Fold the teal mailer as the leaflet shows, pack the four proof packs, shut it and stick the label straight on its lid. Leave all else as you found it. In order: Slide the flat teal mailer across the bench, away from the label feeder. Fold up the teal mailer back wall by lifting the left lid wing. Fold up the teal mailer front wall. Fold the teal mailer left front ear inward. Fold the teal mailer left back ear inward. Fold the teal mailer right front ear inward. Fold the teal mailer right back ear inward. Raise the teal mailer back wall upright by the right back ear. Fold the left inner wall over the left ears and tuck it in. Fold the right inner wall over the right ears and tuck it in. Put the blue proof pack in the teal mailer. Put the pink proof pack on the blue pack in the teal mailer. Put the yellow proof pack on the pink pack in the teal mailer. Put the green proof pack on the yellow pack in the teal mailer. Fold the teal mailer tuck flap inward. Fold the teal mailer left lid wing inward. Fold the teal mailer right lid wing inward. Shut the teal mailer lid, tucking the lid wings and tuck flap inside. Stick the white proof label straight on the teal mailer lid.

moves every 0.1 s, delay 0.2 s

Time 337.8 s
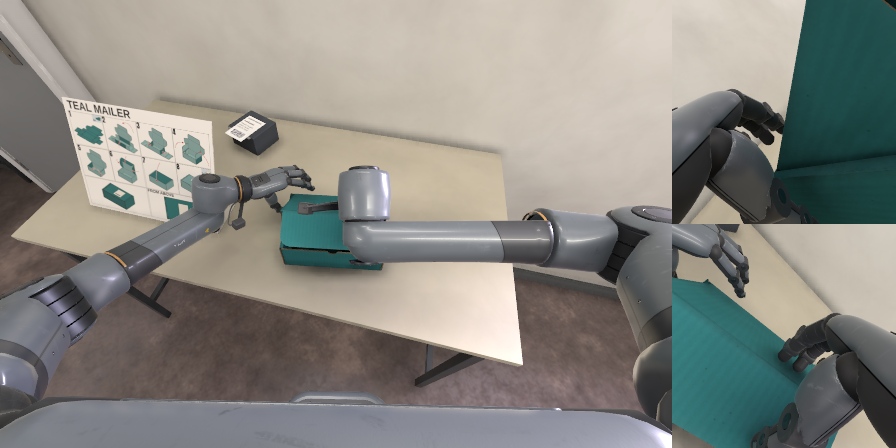C555 R511628343500600496507504600075t517501624i528592625m506593624r483593621e597578295 L475653377543586526426550455086t517505623i528402625m506402625r483402621e406597279 E501555

Rm500499501
L500501500
L500503499
L500505499
L500506500
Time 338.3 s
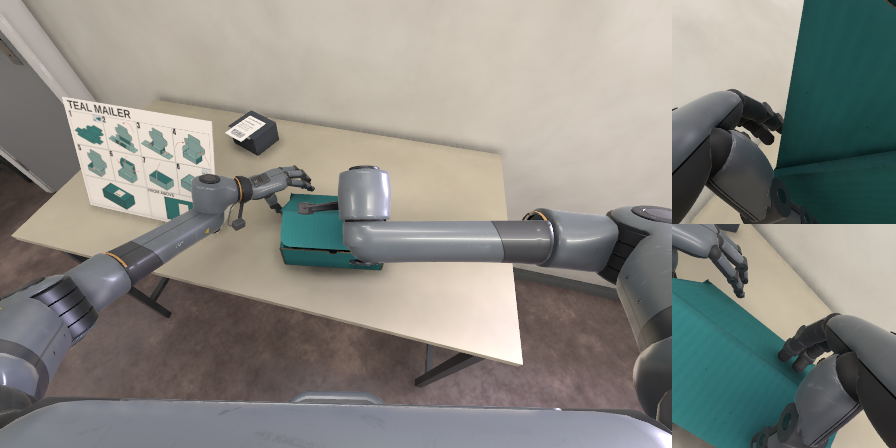C555 R511628343500600496507504600075t517501624i528593625m506593625r483593621e597578295 L475654377543586526426550455086t517505623i528402625m506402625r483402621e406597279 E501555

Rm500499500 L500506500
L500505500
L500505500
Rm500499499 L500505500
L500506500
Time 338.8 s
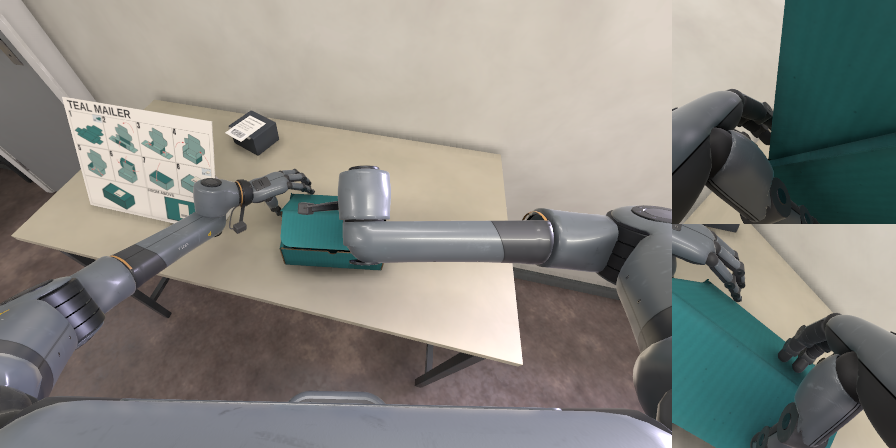C555 R511628343500600496507504600075t517501624i528592625m506593625r483593621e597578295 L475656377543586526426550455086t517505623i528402625m506402625r483402621e408598279 E501555

Ri500499500 L500506499i500501500
Rm500499500 L501504499
Li500503500
L500499500
Li500503500
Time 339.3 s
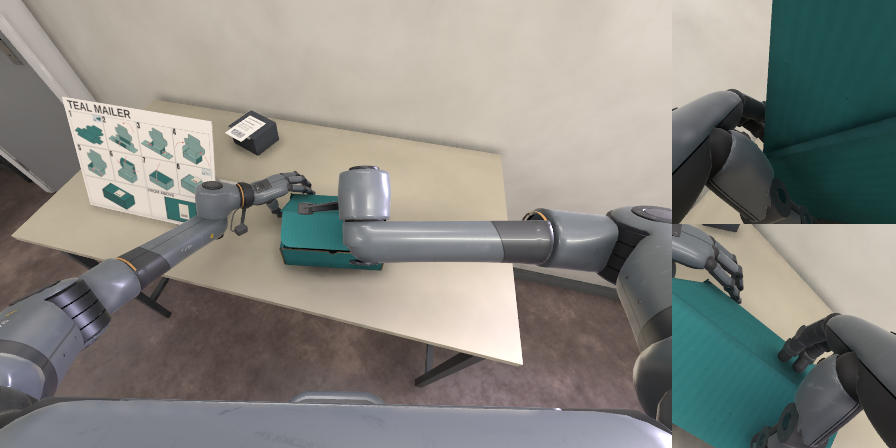C555 R511628343500600496507504600075t517501624i528592625m506592624r483593621e597578295 L475659377543586526427551455087t517505623i528400624m506402625r483402621e409599279 E501555

Li500503500
Rm500501500
Li500502501
hold
L500495499
L501486499
L501485498500501501500
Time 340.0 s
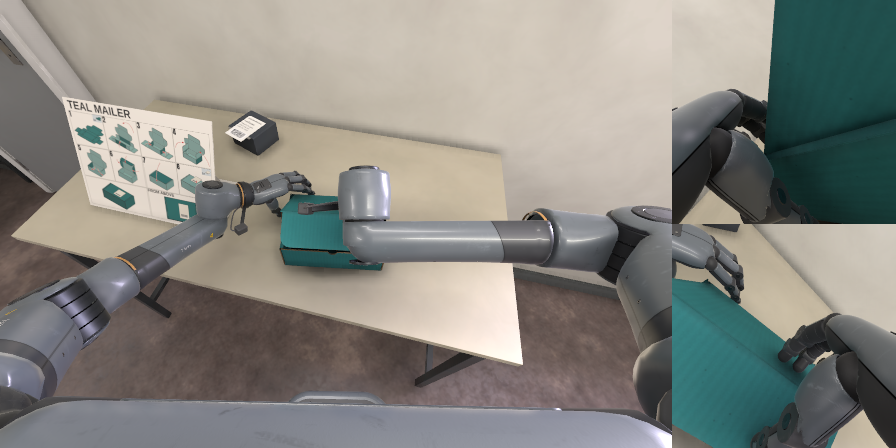C555 R511628343500600496507504600075t517501624i528592625m506593624r483593621e597578295 L475658377543586526426550455086t517505623i528402625m506402625r483402621e409599279 E501555

L500490495
Ri500501500 L500497494i500499500
L500499496
R500500500
hold
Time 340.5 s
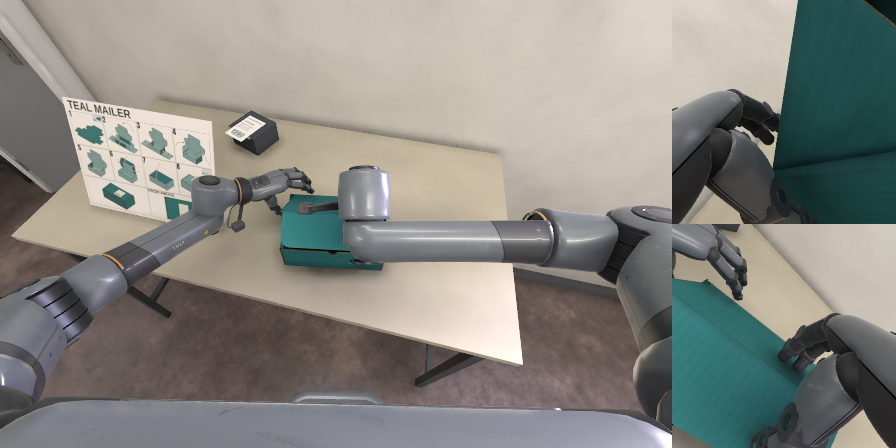C555 R511628343500600496507504600075t517501624i528592625m506593624r483593621e597578295 L475653375542587525425549455086t517505623i528404625m506402625r483402621e405597278 E501555

hold
L500501500
L500503500
Ri500499500 L500505500
L500506500
L500505500
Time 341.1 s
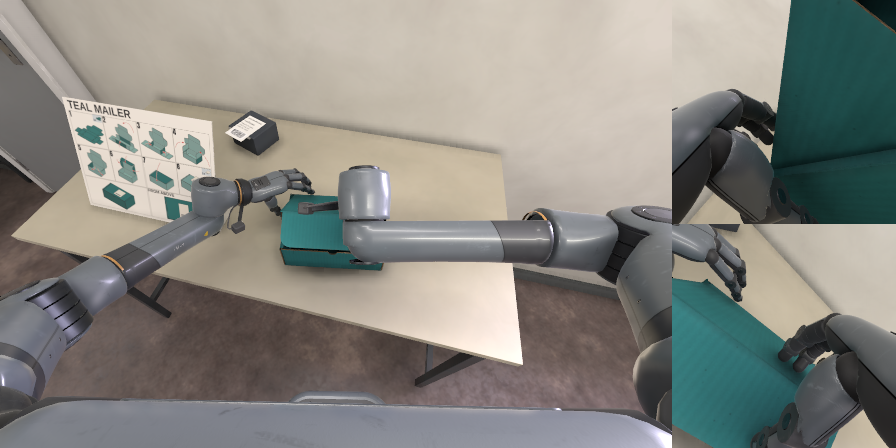C555 R511628343500600496507504600075t517501624i528593625m506593624r483593621e597578295 L475654375543587525425550456086t517505623i528403625m506402625r483402621e405597278 E501555

L500506500
L500507500
L500498500500500500500i500502500
hold
L501499500i500503500
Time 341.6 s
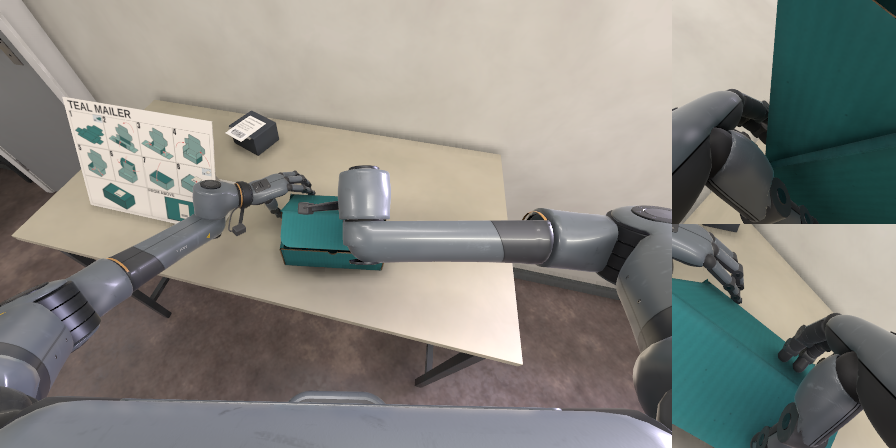C555 R511628343500600496507504600075t517501624i528592625m506593624r483593621e597578295 L475656375543586526426550456088t517505623i529399624m506402625r483402621e407598278 E501555

hold
hold
Li500501501
R500501500502500500500t500505500m500495500r500495500
R500504499507500499500t500510500m500489500r501489500 L500502500
R501506497511500499500t500512500m500492500r501488500 L500504499
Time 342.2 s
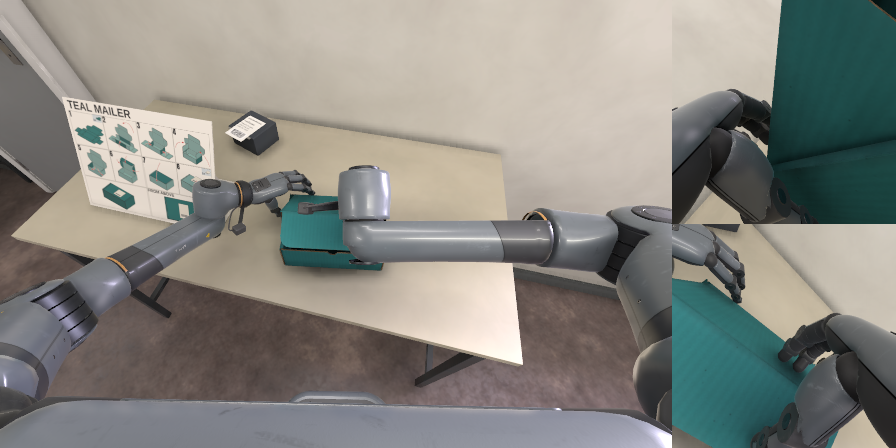C555 R511628343500600496507504600075t517501624i528592625m506593624r483593621e597578295 L475655375543587526426550456087t517505623i528402625m506402625r483402621e406598278 E501555

R501507496513500500500t500511500m500501500r501494500 L500505499
R500508498513500500500t500504500i500495500m500499500r500501500 L500505500
R500508499513500499500 Li500504501
R500507500513500499500t500503500i499494500m500496500r500499500
R500507501512500499500t500504500i500495500m500496500r500499500 Li499505501
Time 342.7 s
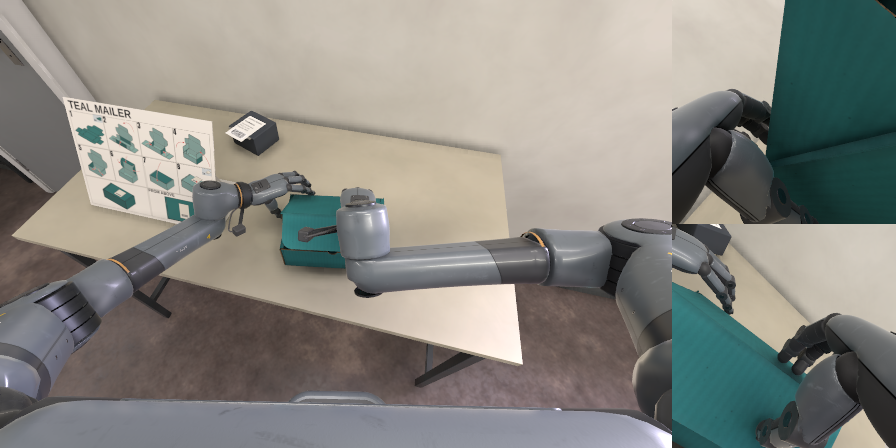C555 R511630343501598517507482598061t517511624i527589625m506588624r484583621e597581293 L475656376544586526426551456088t517505623i529399624m506402625r483402621e407599278 E501555

R500506501512500499500t500505500m500496500 Li499506501
R501505502512500500500t500505500i500496500m500496500r500499500e498503499
R501504503511500500500t501505500 Li499507501
R501503504511500499500t501505500i500496500m500497500
R500504504512500499500t500506500m500497500r500499500 Li499507501
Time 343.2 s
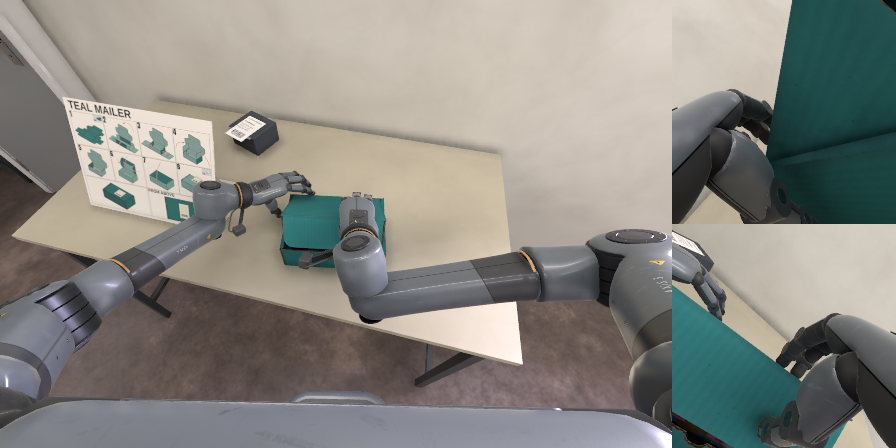C555 R511633343503592539507461592052t517514624i527583625m506582625r484582621e597585291 L475656376544586526426551456087t517505623i528400624m506402625r483402621e407599278 E501555

R500506503516500499500t500506499i500497500m500497500
R500508502517500499500 Li499507501
R500509500513500499500r500499500 Li499508502
R500507500507500500500
Rm500499500
